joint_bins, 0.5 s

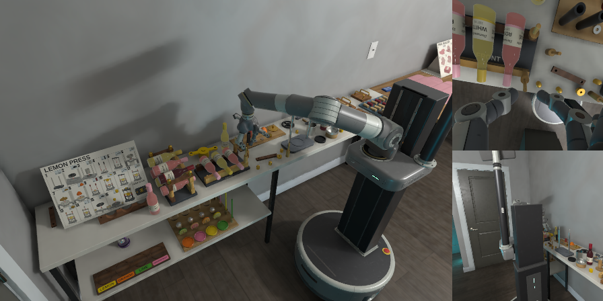R joints 7 60 -68 85 29 86 66, 481 -453 974, -3 -2 -100, -99 -16 4, 31, tips 0 -28 176, 30 124 157, 0 26 178, -30 124 158. Torso joints 777. Base. Camera 1191 566 1906, -39 -68 -62, -86 50 -1

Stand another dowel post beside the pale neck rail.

90 119 94 198 149 101 159 59 128 126 128 128 129 127 128 130 128 128 127 128 128 128 128 128
